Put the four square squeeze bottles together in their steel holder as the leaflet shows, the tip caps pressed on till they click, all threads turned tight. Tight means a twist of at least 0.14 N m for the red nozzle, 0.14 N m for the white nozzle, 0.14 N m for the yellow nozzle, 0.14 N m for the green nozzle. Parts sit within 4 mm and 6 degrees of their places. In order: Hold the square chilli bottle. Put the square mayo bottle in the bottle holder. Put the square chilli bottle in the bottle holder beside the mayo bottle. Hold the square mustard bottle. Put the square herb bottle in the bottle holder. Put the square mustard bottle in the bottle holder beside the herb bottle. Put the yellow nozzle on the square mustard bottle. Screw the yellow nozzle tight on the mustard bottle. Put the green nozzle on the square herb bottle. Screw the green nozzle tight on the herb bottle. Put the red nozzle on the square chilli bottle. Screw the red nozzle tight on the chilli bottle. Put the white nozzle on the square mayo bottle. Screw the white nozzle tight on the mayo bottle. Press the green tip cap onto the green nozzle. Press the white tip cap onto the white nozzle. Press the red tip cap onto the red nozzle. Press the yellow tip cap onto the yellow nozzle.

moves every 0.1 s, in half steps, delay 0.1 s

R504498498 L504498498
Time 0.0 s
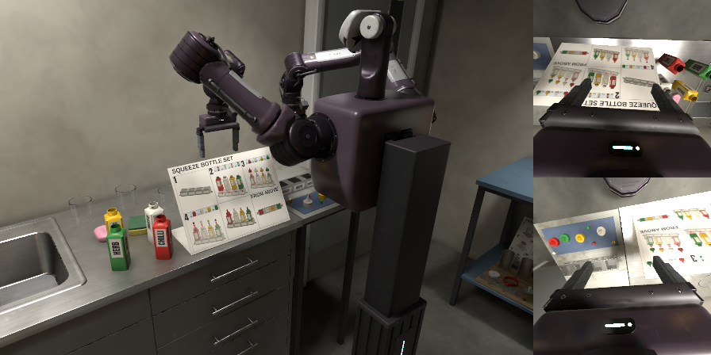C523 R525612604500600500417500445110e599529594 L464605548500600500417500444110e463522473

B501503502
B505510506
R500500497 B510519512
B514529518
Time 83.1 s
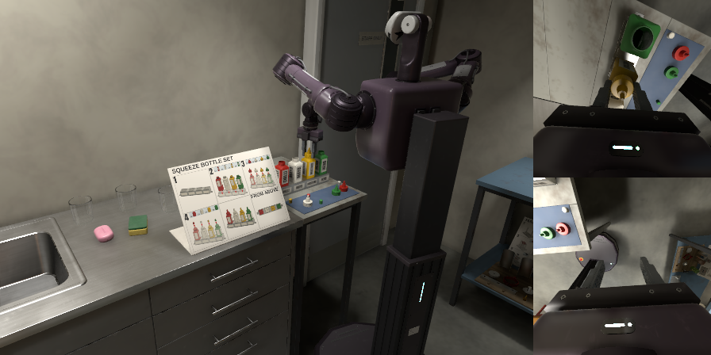C523 R639637670500600500579500561064e705542651 L552650667500600499572500430038e522545607

L501500498503572499500
L501500498503530499500
hold
hold
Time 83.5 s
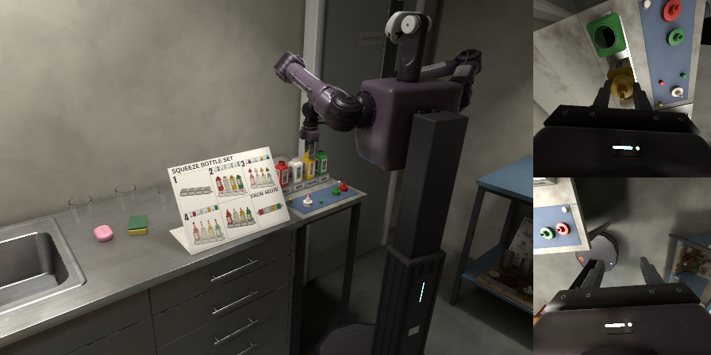C523 R639637670500600500579500561064e705542651 L552650667500600500526500403038e523544607

L500500500501498498510
L501500498501498498509
L501500498
hold
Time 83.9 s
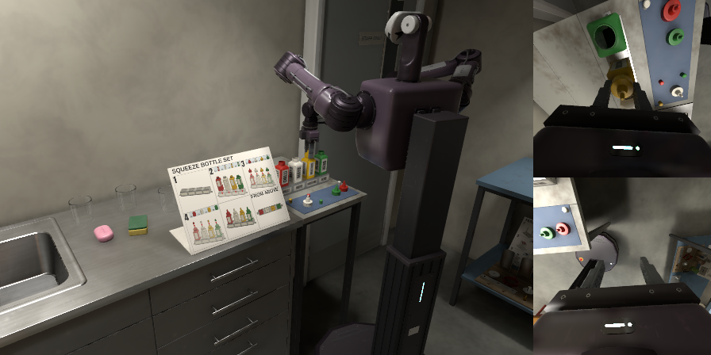C523 R639637670500600500579500561064e705542651 L551650667500600499526499404038e523544607

hold
hold
L498498496502498501500
L498498496502464501500
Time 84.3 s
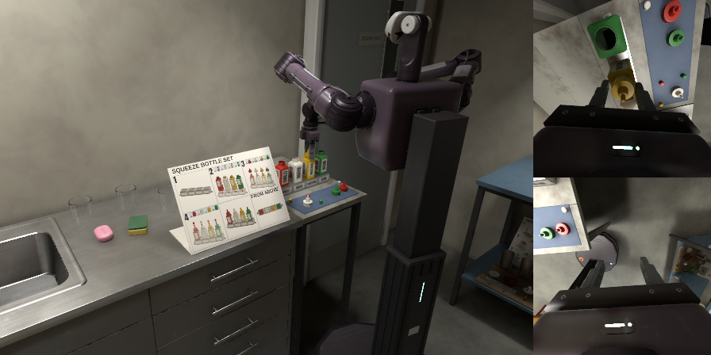C523 R639638671500600500579500561064e706542651 L552651667500600500526500404047e523544607

L499498497500418500500
L499500497500396500500
L498500496500392500500
L498498496500390500500
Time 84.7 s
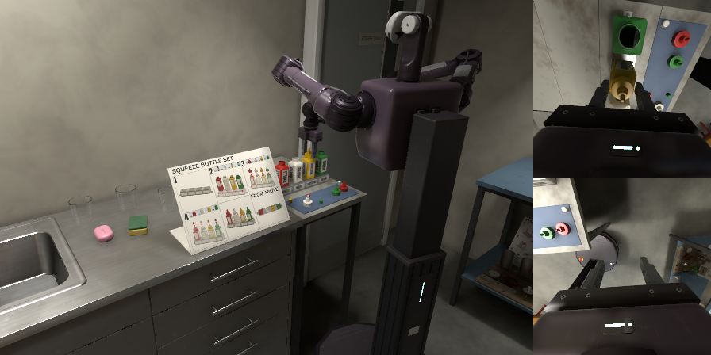C523 R639637670500600500579500561064e706542650 L552651667500600500570500428047e520548607

L499498497500390500500
L500500496500390500500
L500500496500392500500
L499498497500392500500e501510503
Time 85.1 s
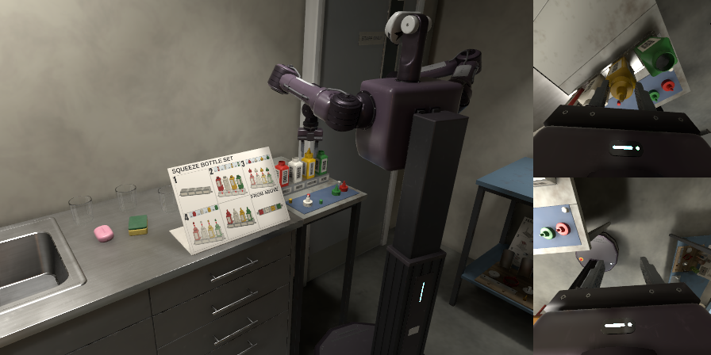C523 R639637670500600500579500561064e706542651 L552651667500600500600500504047e517555607

L499498497500390500500
L499498497500390500500e503498502
L499500497500390500500e505496503
L499498497499392502500e508494505
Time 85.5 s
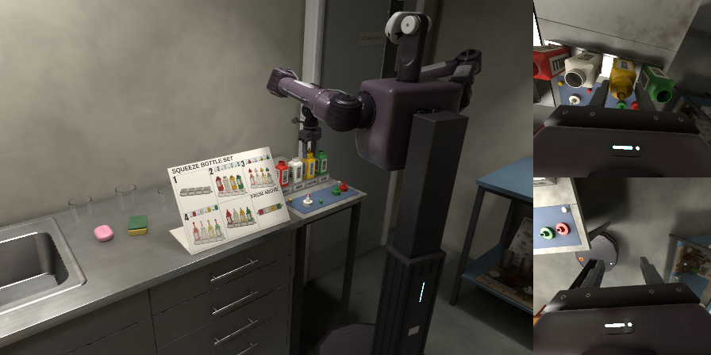C523 R639637670500600500579500561064e706542650 L552651667501600500564500577047e516557606

L500500496499390502500
L499498497500390500500e504506505
L498500496500390500500e500500500
L499498497502392501500e505496503
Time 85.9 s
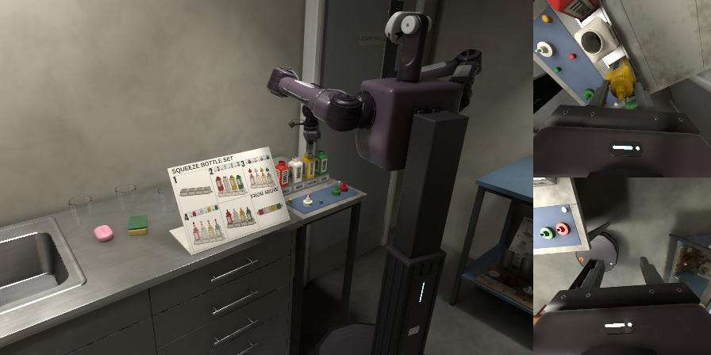C523 R639637670500600500579500561064e706542650 L552651667500600499485501599047e516557607

L499500497500392500500
L499498497500390500500e506504506
L498500496500392500500
L499498497500428500500e502508504
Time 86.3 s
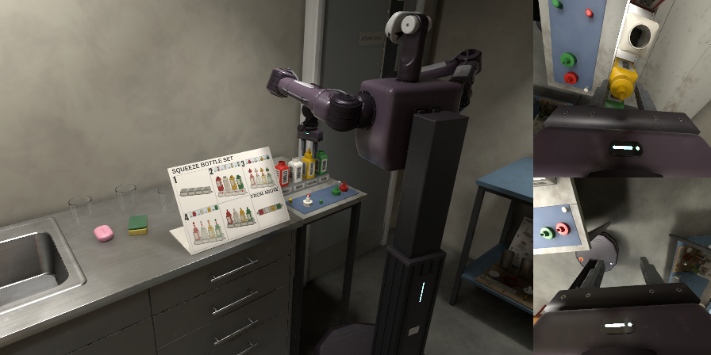C523 R639637670500600500579500561064e706542651 L552650667500600500412500547047e516557606

L500500496500472500500
L499498497
hold
hold
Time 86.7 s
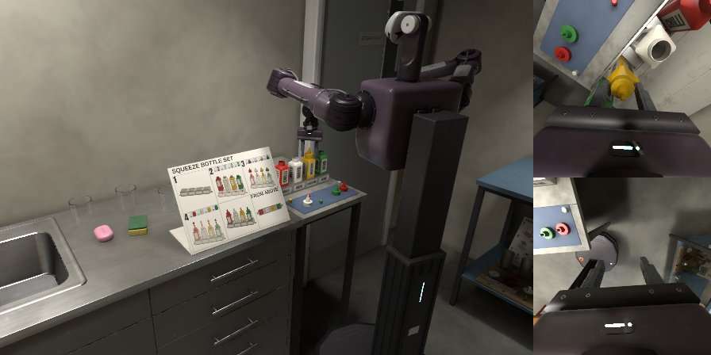C523 R639637670500600500579500561064e706542651 L552651667500600500403500526047e516558607

hold
hold
L498498496
hold
hold
L499500497500500500481
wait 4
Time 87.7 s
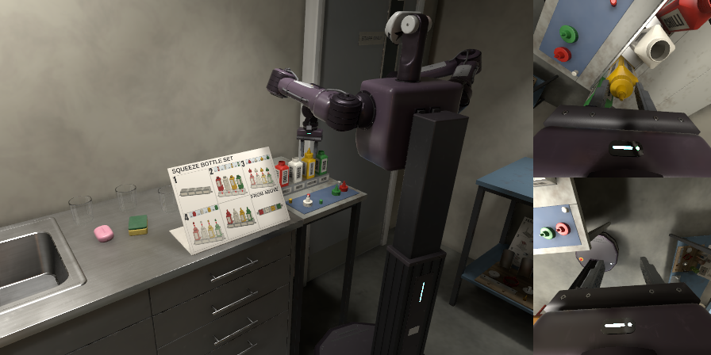C523 R639637670500600500579500561064e706542651 L551651667500600500404500526041e516558607

hold
L500498496500504500500
L500498496500538500500
L499498497501580498500
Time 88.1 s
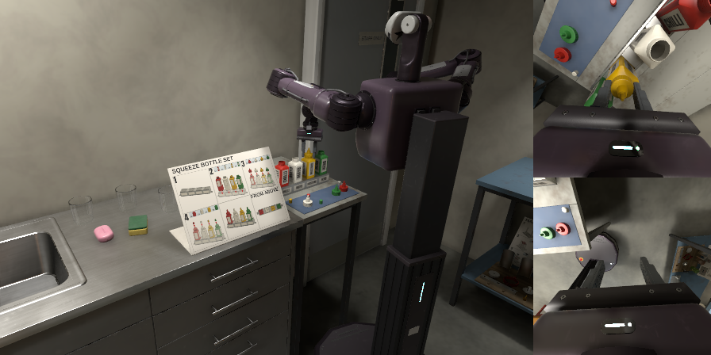C523 R639637670500600500579500561064e706542651 L552651667500600500404500528038e516558607

L499498497501604498500e512476503
L499498497500610500500
L499498497500610500500
L499500497500608500500e519476507
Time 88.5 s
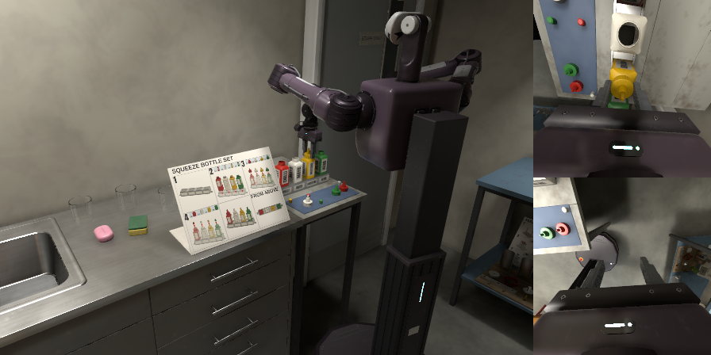C523 R639637670500600500579500561064e706542650 L552651667500600500445500584038e518553607

L498500496500610500500
L498498496500610500500
L498498496500608500500
L498500496502610501500e511490505
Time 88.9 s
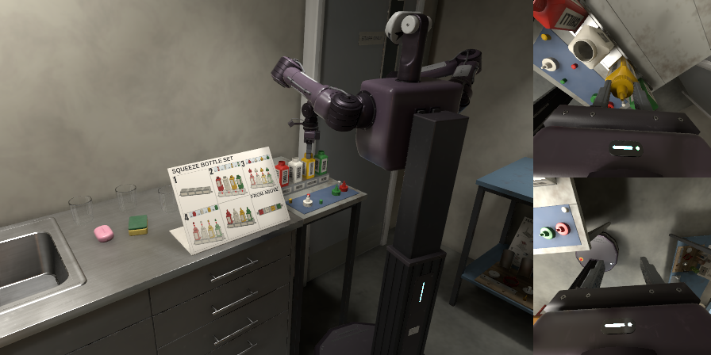C523 R639637670500600500579500561064e706542651 L552651667501600499525500597038e521547607

L498500496502610501500e503500502
L498500496500608500500e502508504
L497498498500610500500e504504505
L497498498502610501500e504502505
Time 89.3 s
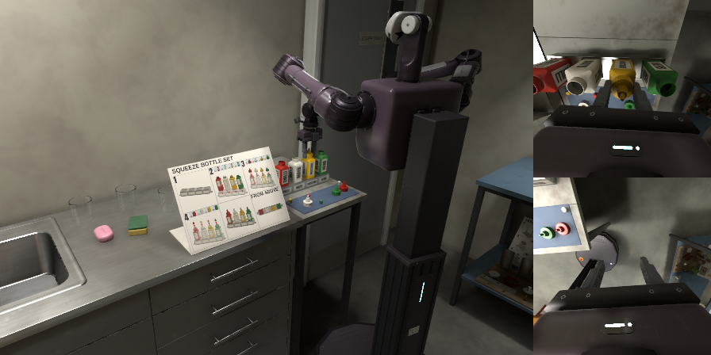C523 R639638670500600500579500561064e706542651 L552651667500600499589500547038e521546607

L498500499502610501500e507500504
L499500497502610501500e505502503
L499498497502610501500e501506503
L498500499501608498500e501504503
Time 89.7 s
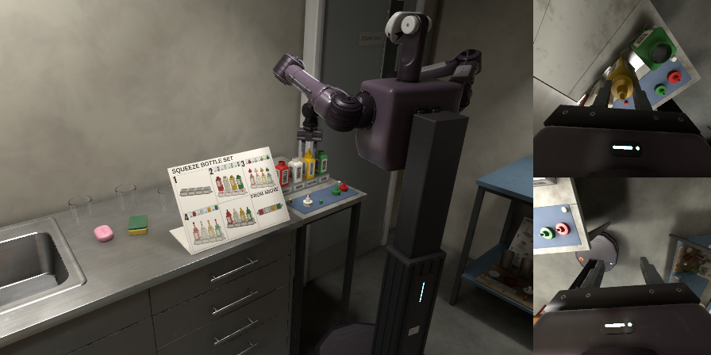C523 R639638670500600500579500561064e706542651 L552651667500600499594500465038e522546607

L498500499501608498500e505500503
L498498499502604501500e503500502
L499498497502586501500e501504503
L498498499503566499500
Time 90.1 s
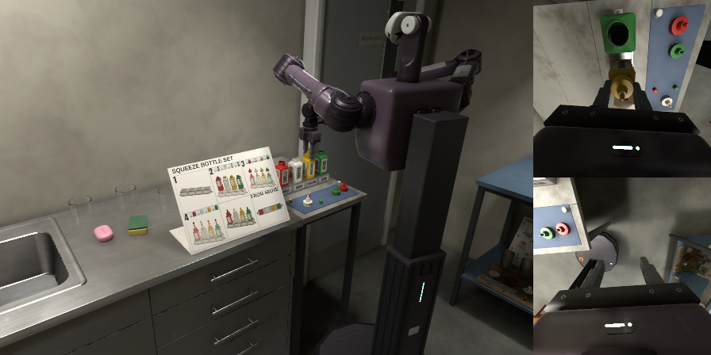C523 R639637670500600500579500561064e706542651 L552651667500600499539499408038e522546607

L498498499503548499500
L501498498502536501500e501508503
L499498497500524500500
hold
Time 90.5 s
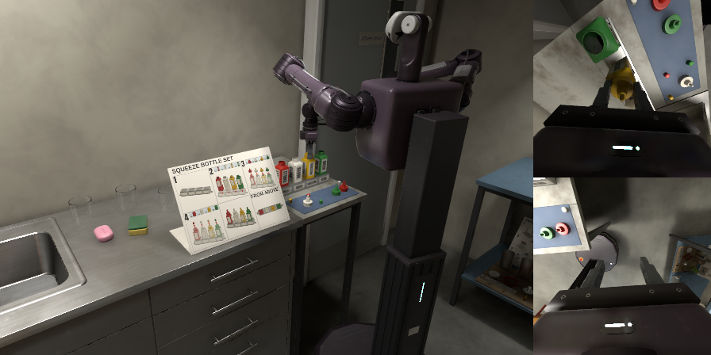C523 R639638670500600500579500561064e706542651 L552651667500600500502500400038e521547607

hold
L498500499500504500512
hold
hold
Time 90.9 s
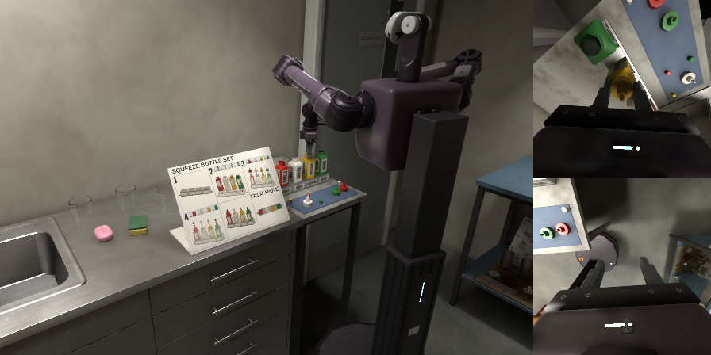C523 R639637670500600500579500561064e706542651 L552651667500600500500500400038e521547607

hold
hold
L499498494
hold
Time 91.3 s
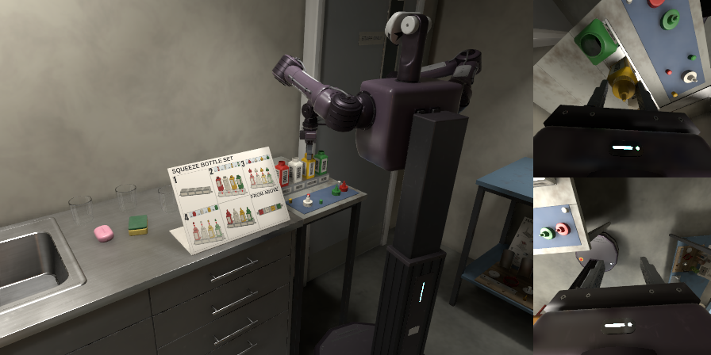C523 R639638671500600500579500561064e706542651 L551651667500600500498500400050e521546607

hold
hold
L499480497500490500506
L500456496500478500500
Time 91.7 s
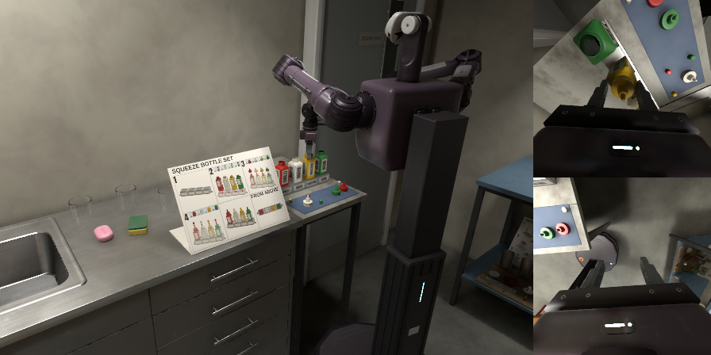C523 R639637670500600500579500561064e706542650 L551651667500600500498500400050e521546607

L503432495502456501500
L506420490502432501500
L512442484500412500500
L517474480498400499500
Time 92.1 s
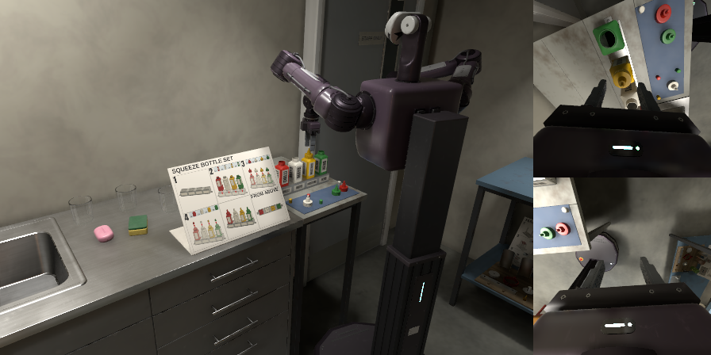C523 R639637671500600500579500561064e706542650 L552638667500600501531501405056e519542603

L520494480498394499500e500506504
L520498480499392502500e502502504
L523500479499392502500e505498503
L522500476500394500500e503500502
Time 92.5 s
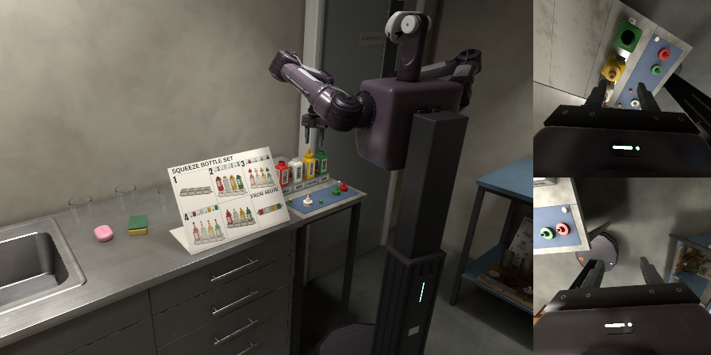C523 R639637671500600500579500561064e705542651 L557635663500600500589500455056e518543603

L522498476500394500500e504494500
L522504476500394500500e501506503
L530522472500394500500e502514508
L536542466500398500500e503522514
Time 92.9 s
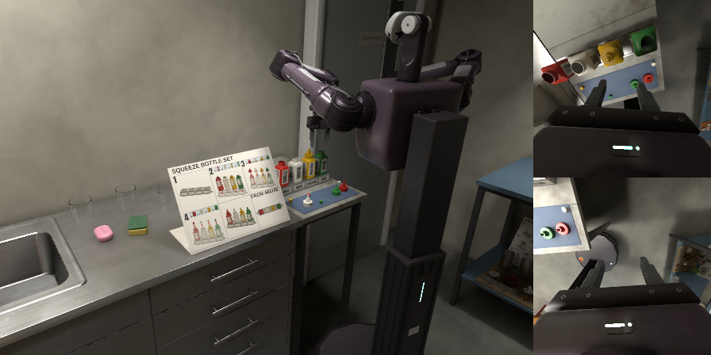C523 R639637670500600500579500561064e706542650 L562635658500600500594500534056e518542603

L543564458500406500500e505540522
L549578456500416500500
L548580454500424500500
L543572458500432500500
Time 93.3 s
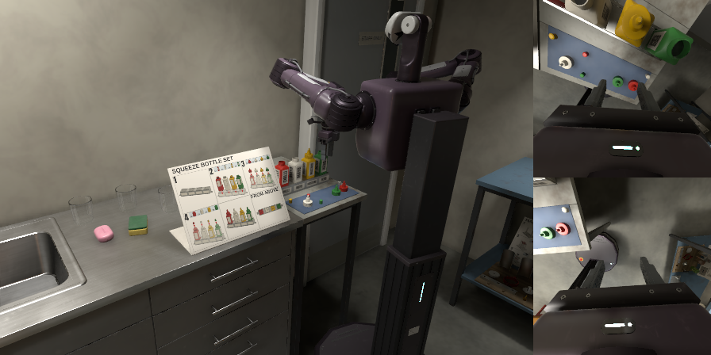C523 R639637670500600500579500561064e706542651 L571648650500600499549500587056e519551607

L535562468500444500500
L526552474500456500500
L516542482502470501500
L509534489503484499500
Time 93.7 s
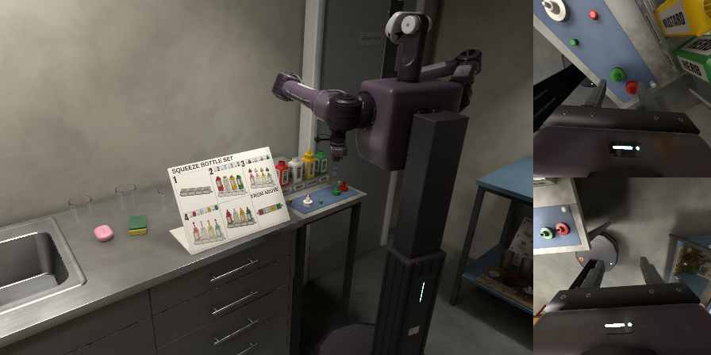C523 R639637670500600500579500561064e706542651 L579663643500600499507501600056e521563611

L504526493501492498500
L499518494
L498510496
hold
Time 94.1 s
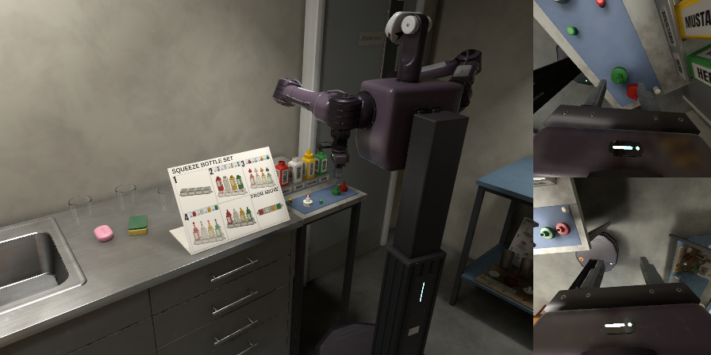C523 R639637670500600500579500561064e705542651 L581669642500600500499500600056e522567612

L499500497
L499500497
hold
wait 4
L503514492e507506504
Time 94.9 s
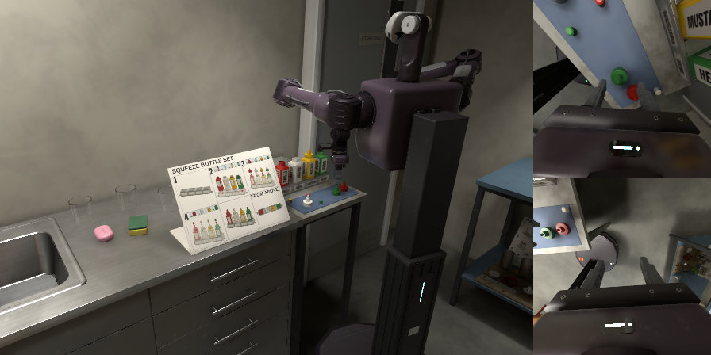C523 R639637670500600500579500561064e705542651 L581670642500600500499500600056e522568612

L503534488e510516506
L502548489e512526507
L500554493
L499546494
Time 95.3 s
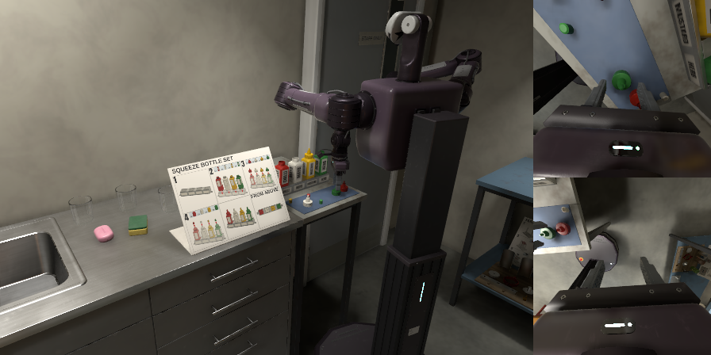C523 R639637670500600500579500561064e705542651 L582678641500600500499500600056e523571613

L500532496
L499516497
hold
hold
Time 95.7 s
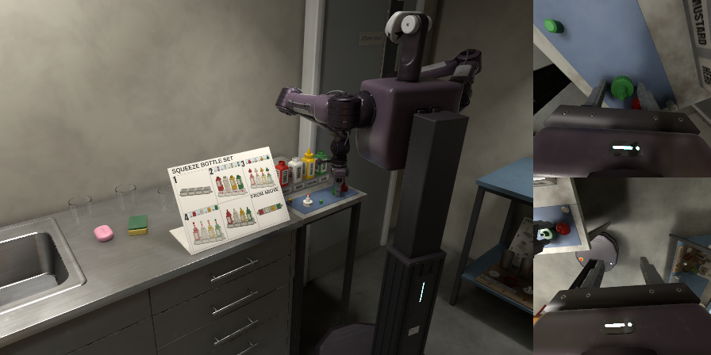C523 R639637671500600500579500561064e705542651 L582684641500600500499500600056e525576614

hold
L499498497500500500472
hold
hold
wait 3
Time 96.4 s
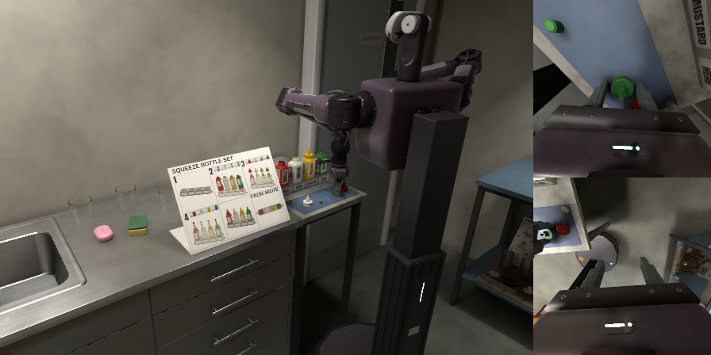C523 R639637671500600500579500561064e705542651 L582684640500600500499500600044e525576614

hold
hold
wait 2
L496482507500496500500
L492460516500488500500
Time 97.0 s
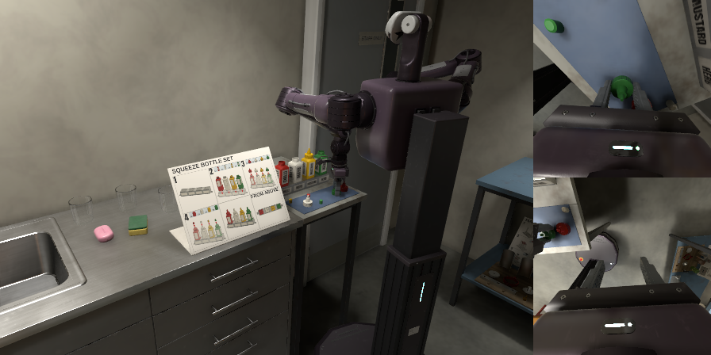C523 R639637670500600500579500561064e705542651 L582684641500600500499500600038e525576614

L487430527500480500500
L484406540500474500500
L481392545500470500500e493442493
L480390547500468500500e508420495
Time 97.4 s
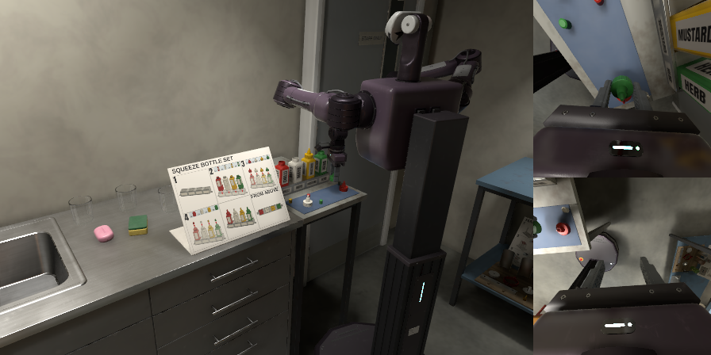C523 R639637670500600500579500561064e705542651 L579667648500600500482500598038e522569613

L482388548500468500500e513416494
L483390549500466500500e521416492
L480398554500456500500e530422493
L477412559499442502500e537438497
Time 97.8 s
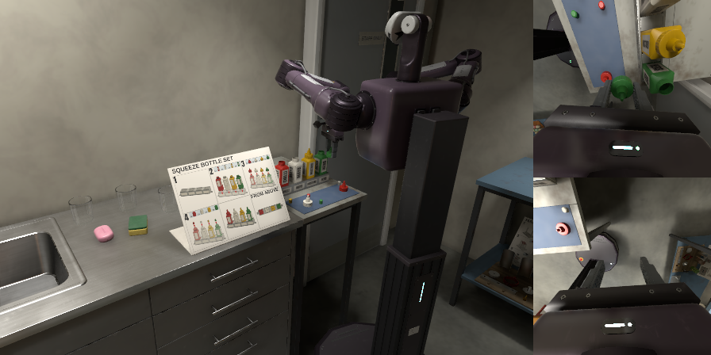C523 R639637670500600500579500561064e706542651 L575643660500600500457500590038e524551610

L476446560500430500500e537470509
L475478558500424500500e531500518
L479498548500430500500e529508518
L484504537500442500500e527508517
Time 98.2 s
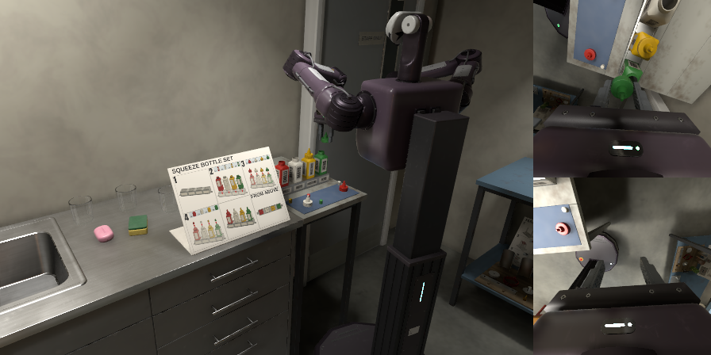C523 R639637671500600500579500561064e705542651 L570633673500600499417501555038e531543611

L488510526502456501500e519514515
L492516516502470501500
L494518506500486500500
L496514500501496498500
